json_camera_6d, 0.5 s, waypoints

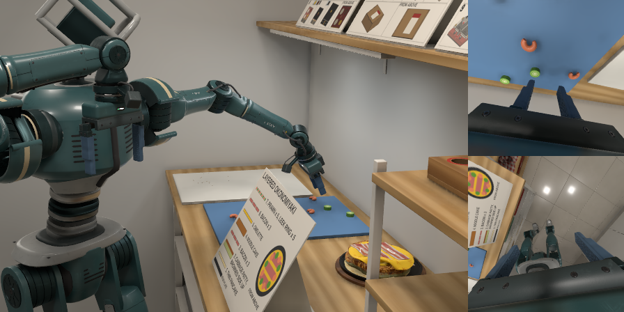R -232 10 1190, 0 97 26, -63 20 -75, 110. L 287 107 2059, 38 82 43, -27 -34 90, 45. Base. Camera 711, 0 -97 -25
{"right": {"position": [-0.232, 0.010, 1.190], "rotation": [0.781, 0.161, -0.604, -0.625, 0.200, -0.754], "gripper": 0.110}, "left": {"position": [0.287, 0.107, 2.059], "rotation": [-0.886, 0.455, -0.090, -0.268, -0.344, 0.900], "gripper": 0.045}, "base": [0.000, 0.000, 0.000]}

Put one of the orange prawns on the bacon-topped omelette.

{"right": {"position": [-0.232, 0.010, 1.190], "rotation": [0.780, 0.161, -0.604, -0.625, 0.200, -0.755], "gripper": 0.110}, "left": {"position": [0.279, 0.093, 2.132], "rotation": [-0.767, 0.582, -0.271, -0.474, -0.230, 0.850], "gripper": 0.045}, "base": [0.000, 0.000, 0.000]}
